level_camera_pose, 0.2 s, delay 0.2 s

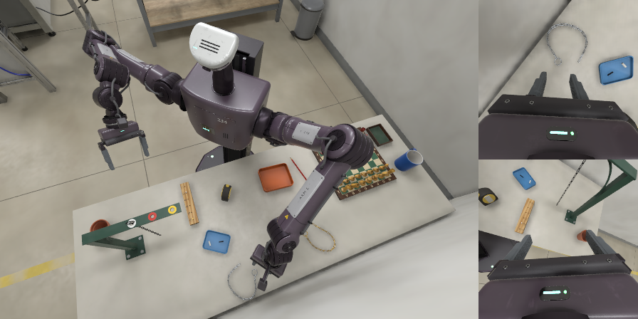R -355 699 329, 12 78 -61, -71 -36 -61, 110. L 113 899 -8, -13 97 -20, -85 0 53, 46. Base. Camera 1025, 3 90 43, 100 -3 0
R411675332512578439429464439110 L528725248487597480415500553046 B500500500

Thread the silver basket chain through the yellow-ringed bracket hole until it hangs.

L525743243498600497415500553046
